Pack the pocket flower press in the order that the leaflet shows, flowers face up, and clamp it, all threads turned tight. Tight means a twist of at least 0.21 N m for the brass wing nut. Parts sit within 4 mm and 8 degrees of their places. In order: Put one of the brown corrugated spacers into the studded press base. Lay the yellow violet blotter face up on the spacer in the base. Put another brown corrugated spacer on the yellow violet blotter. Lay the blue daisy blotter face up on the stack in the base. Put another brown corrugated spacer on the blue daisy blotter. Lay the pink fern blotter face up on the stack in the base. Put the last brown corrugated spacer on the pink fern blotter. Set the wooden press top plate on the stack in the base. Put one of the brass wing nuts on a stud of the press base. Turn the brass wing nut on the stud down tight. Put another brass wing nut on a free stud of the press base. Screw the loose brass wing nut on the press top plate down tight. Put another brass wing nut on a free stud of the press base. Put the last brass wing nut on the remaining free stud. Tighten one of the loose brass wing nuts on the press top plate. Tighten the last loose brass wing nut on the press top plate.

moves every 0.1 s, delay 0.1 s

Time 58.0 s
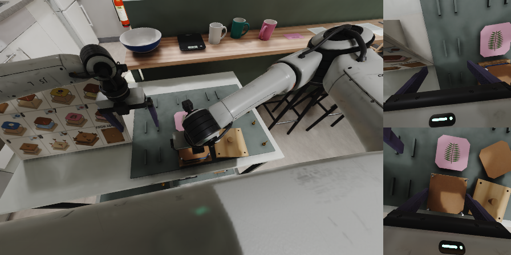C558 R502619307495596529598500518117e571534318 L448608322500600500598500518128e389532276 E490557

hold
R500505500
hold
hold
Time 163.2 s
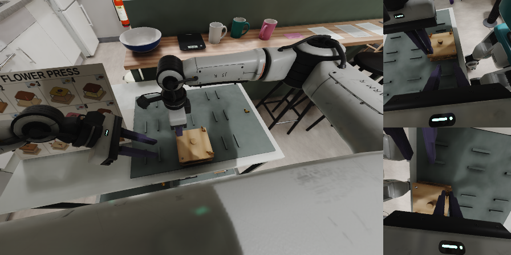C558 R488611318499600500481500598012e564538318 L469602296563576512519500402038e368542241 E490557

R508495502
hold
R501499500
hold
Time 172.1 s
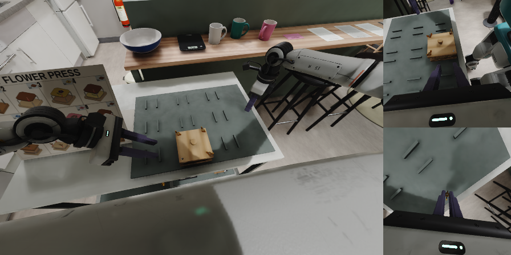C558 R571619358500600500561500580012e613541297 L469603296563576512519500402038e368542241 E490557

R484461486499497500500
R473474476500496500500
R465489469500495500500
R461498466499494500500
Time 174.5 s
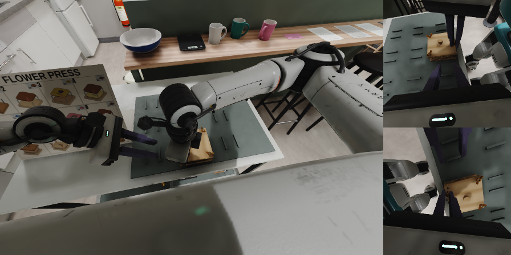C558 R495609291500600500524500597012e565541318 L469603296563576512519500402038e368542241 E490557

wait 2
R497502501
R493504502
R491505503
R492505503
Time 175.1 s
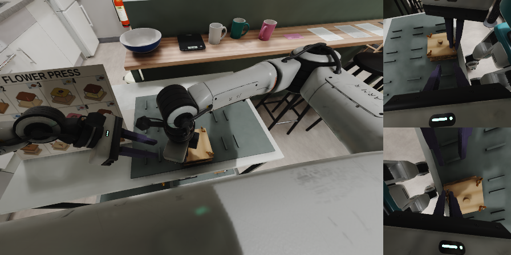C558 R493610291500600500524500597012e564542318 L469603296563576512519500402038e368542241 E490557

R496505501
R499505500
R500504500
R500503500
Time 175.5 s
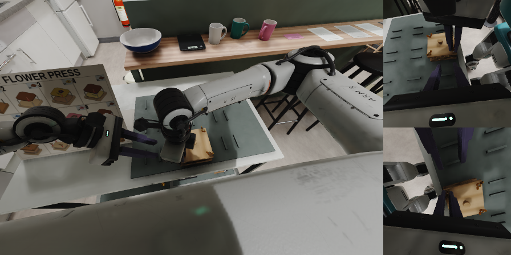C558 R492612292500600500524500597012e562543317 L469603296563576512519500402038e368542241 E490557

R500503500
R500503500
R500502500
hold
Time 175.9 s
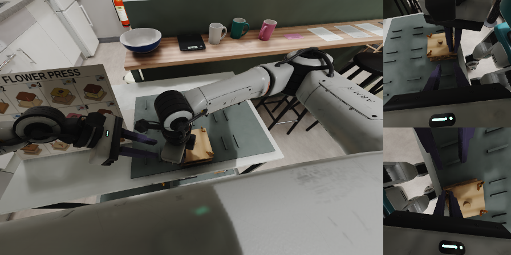C558 R492614292500600500524500597012e562544317 L469603296563576512519500402038e368542241 E490557

hold
R500502500
R500503500
R500503500
R500503500500504500500
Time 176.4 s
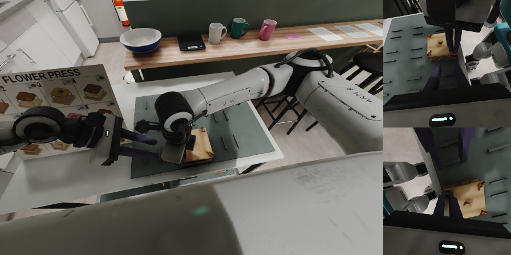C558 R492614292500600500524500597012e562544317 L469603296563576512519500402038e368542241 E490557

R500503500500522500500
R500503500500542500500
R500503500500551500500e500506499
R500503500499549500526
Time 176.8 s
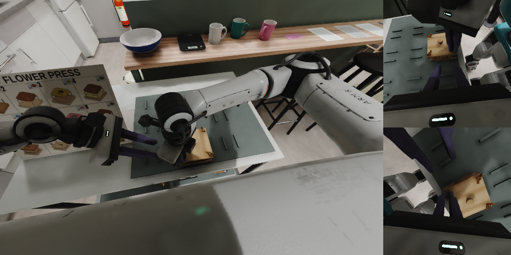C558 R492615292500600500554500584012e562546317 L469603296563576512519500402038e368542241 E490557

R500503500499531500500
R500502500500512500500
hold
hold
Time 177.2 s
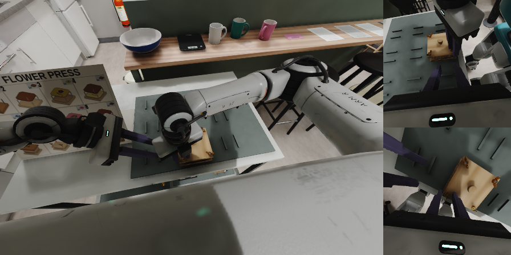C558 R492615292500600499586500550038e563547317 L469603296563576512519500402038e368542241 E490557

R500500500
hold
hold
R500494500 L500504500499498500500
R501487501500499501500 L501508502496495501500
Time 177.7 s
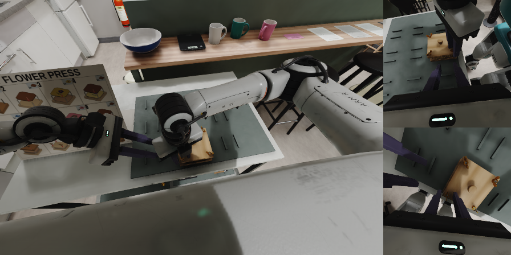C558 R492615292500600500586500550038e563547317 L469603296563576512519500402038e368542241 E490557

R504480504500493504500 L504508505488486502500
R509476508499484508500 L507505508481477503500
R515484513500474515500 L508503510477470505500
R519493517501466520500 L509501510476467505500
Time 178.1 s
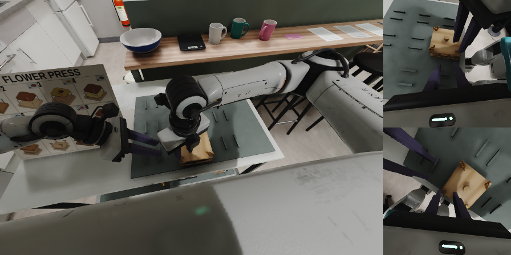C558 R494606294490600498576508564038e570544317 L471606299558581511544481412038e371543247 E490557

R521498517504464522500 L509500510477466505500
R520498517507465522500 L507499510479466505500
R519499516509468521500 L507499509482468505500e516492527
R517499515511471520500 L507500509484469505500
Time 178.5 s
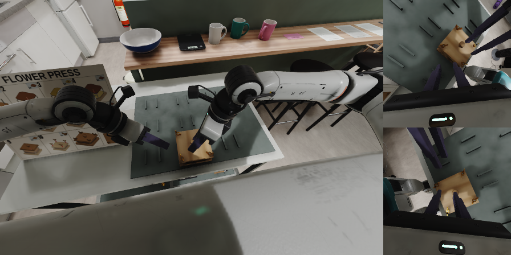C558 R503605302461592493529520594038e601546305 L475606303546588509581463455038e377543260 E490557

R517500515512473519500 L507501508484469505500
R515507513511477517500 L507500509484466506500
R512515511510482515500 L508500511484462507500
R507520507507489509500 L509500512485459507500
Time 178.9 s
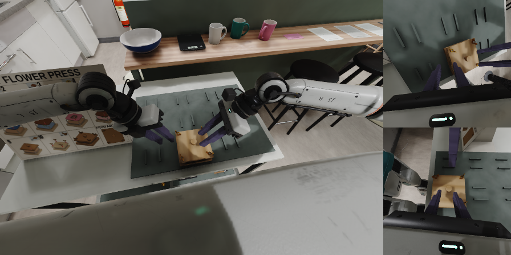C558 R510607308440579489489506599038e619547290 L478606307534594507594466508038e385540271 E490557

R503520502503495503500 L510500511486457507500
R500516499 L509500511487456508500
R500512499 L509500511489456509500e532491523
R501509500 L509500511491456509500e531491520
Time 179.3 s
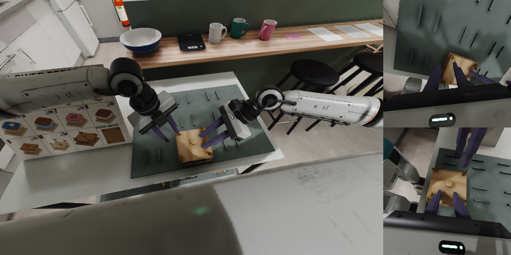C558 R511614309436576487481501598038e621550286 L482606312519598504570484569038e397538282 E490557

R501511500 L509500511493457509500e532493518
R501512499 L508501511495460508500e530495515
L508502510496464507500e527496512
L505504507498475505500
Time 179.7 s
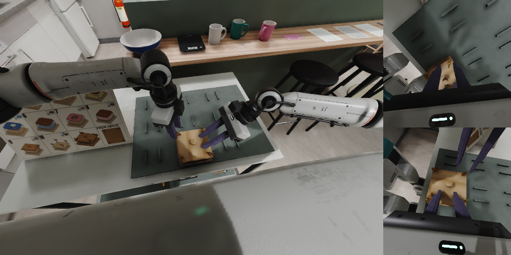C558 R511615309435575488481500598038e621551286 L486607317504600501517498599038e411536290 E490557

L502506505499487503500
L500505503500495501500
hold
hold
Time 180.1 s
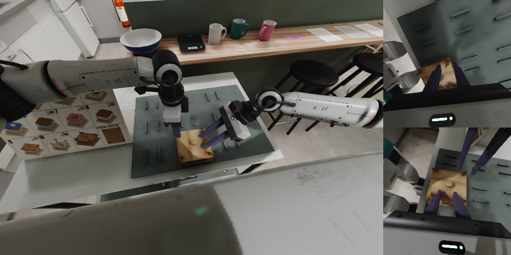C558 R511615309435575488481500598038e621551286 L487609318500600500498500600038e417535292 E490557

hold
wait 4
L500501502
hold
hold
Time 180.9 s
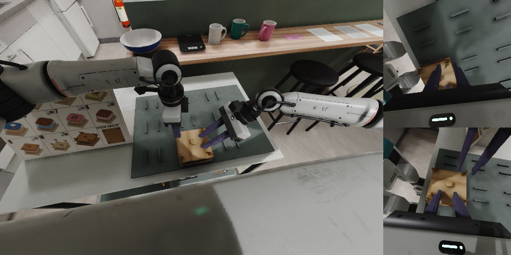C558 R511615309435575488481500598038e621551286 L487609319500600500499500600038e416535292 E490557

L500504501
L499508501
L499510501
L499510501
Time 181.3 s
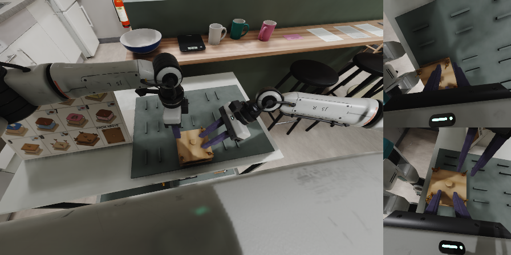C558 R511615309435575488481500598038e621551286 L487611319500600500499500600038e416536292 E490557

L500510501
L499508502
L495505506
L490502510
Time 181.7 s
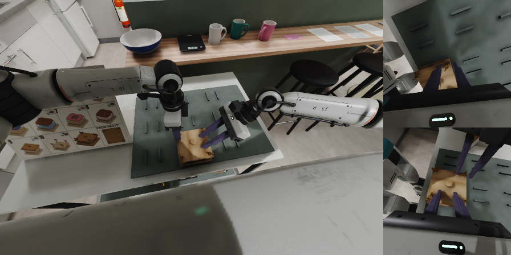C558 R511615309435575488481500598038e621551286 L486614319500600500499500600038e417538292 E490557

L487501512
L487500514
L492500516
L501501518
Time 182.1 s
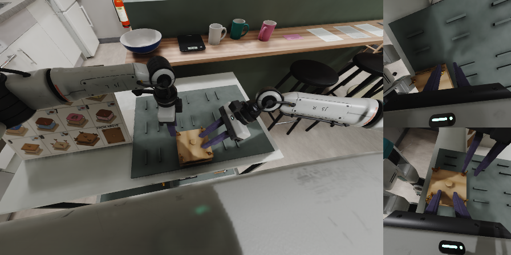C558 R511615310435575488481500598038e621551286 L481614324500600500498500600038e414538291 E490557

L512501514
L519501509
L523500502
L523500497500500500500
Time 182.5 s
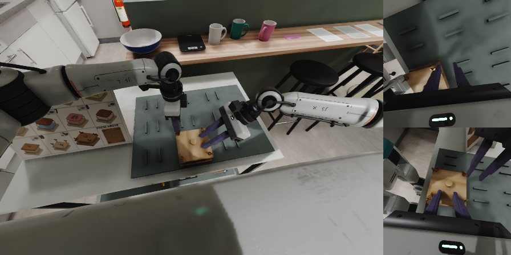C558 R511615309435575488481500598038e621551286 L487615329500600500499500600038e420539293 E490557

L515501491
L506501486
L497501484
L489501486
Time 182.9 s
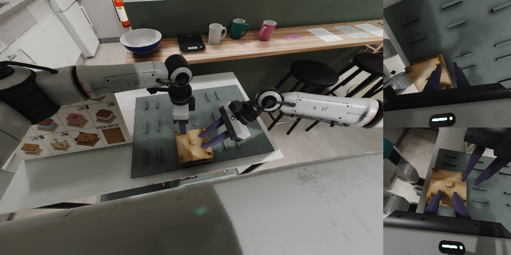C558 R511615309435575488481500598038e621551286 L492614324500600500499500600038e424539294 E490557

L481501492
L477501498
L478501506
L483500513
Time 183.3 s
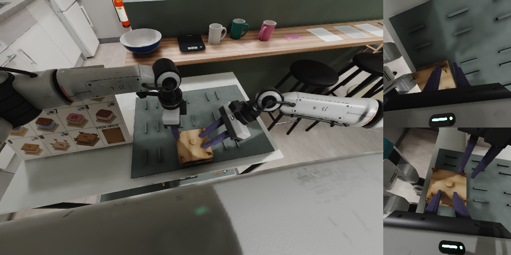C558 R511615309435575488481500598038e621551286 L484615321500600500499500600038e416539292 E490557

L492500517
L500500518
L511501515
L520501510
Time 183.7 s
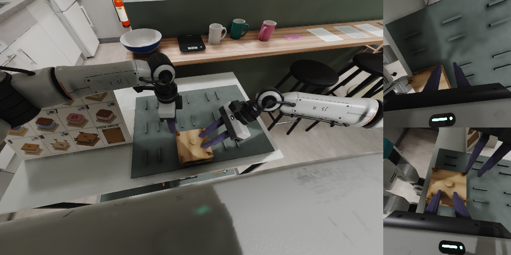C558 R511615309435575488481500598038e621551286 L482614327500600500499500600039e416539292 E490557

L524501502
L523500497
L515501491
L506501486
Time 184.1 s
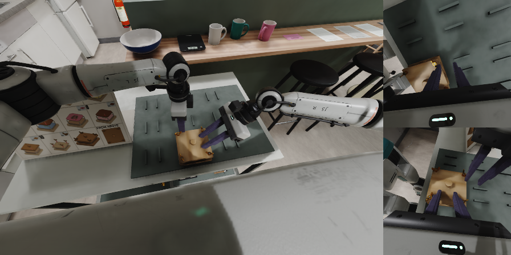C558 R511615309435575488481500598038e621551286 L491614327500600500499500600038e424539294 E490557

L497501484
L489501486
L481501492
L477501498
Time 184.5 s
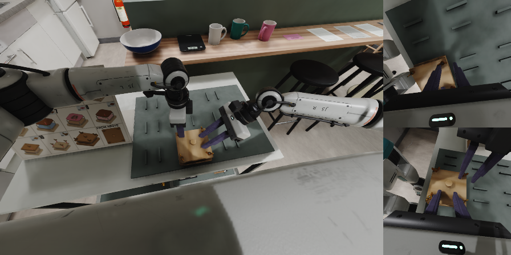C558 R511615309435575488481500598038e621551286 L489614321500600501499499600038e421539293 E490557

L477501506
L484500513
L493500517
L501500518
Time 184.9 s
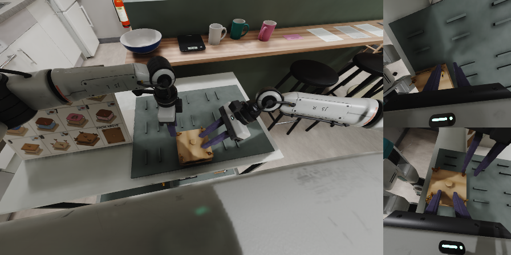C558 R511615310435575488481500598038e621551286 L481615324500600500499500600039e414539291 E490557

L511500515
L519501510
L523501503
L523501497
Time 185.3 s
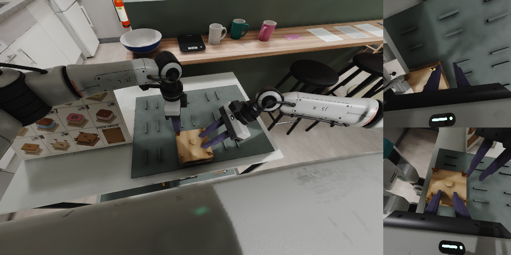C558 R511615309435575488481500598038e621551286 L487614329500600500499500600038e420539293 E490557

L515501490
L507501486
L497500485
L489499486e483495496
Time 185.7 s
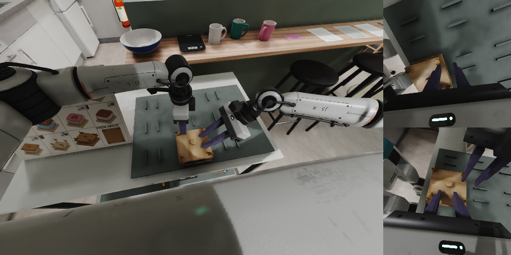C558 R511615309435575488481500598038e621551286 L492614324500600501499499600038e424539294 E490557

L483498493
L482499500499500500469
L490499498
L500500492
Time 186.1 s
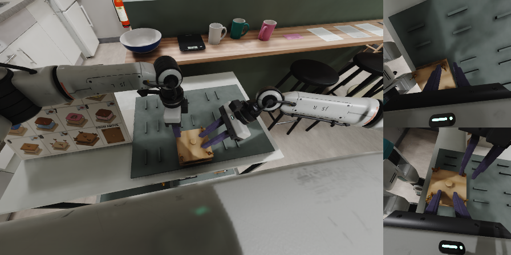C558 R511614309435575488481500598038e621551286 L486613321500600500499500600038e417537292 E490557

L503500493
hold
hold
L500501502500500500495
